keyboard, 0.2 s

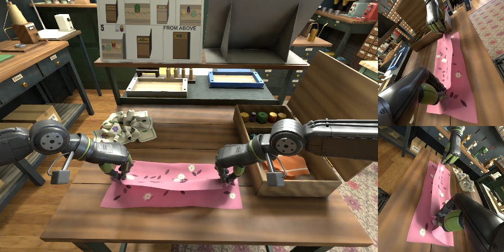R 115 459 299, 0 100 1, -95 0 32, 0, tips 16 39 125, 20 51 126, 3 46 125, -13 47 121, -27 49 109. L -200 462 308, 0 100 2, -92 0 -40, 0, tips 13 -38 125, 20 -51 126, 3 -52 126, -13 -47 121, -27 -49 109. Base. Head 0 40. Camera 537, 1 65 76, 100 -1 0

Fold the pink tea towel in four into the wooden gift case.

R> f18 s18 L> f18 s18
